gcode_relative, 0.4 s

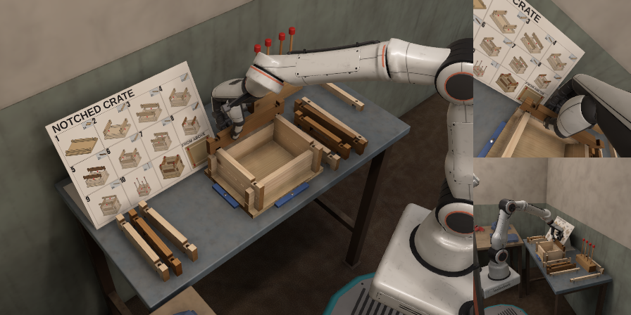R 676 18 943, -3 0 -100, 92 -40 -3, 10, tips 21 50 177, 34 81 179, 9 82 178, -14 61 79, -31 59 72. Base. Camera 133 920 1925, 35 -60 -72, -87 -50 0

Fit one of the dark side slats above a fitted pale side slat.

G91 G1 X0.6 Y0.2 Z-9.4 A0.0 B0.0 C0.0 S0.0
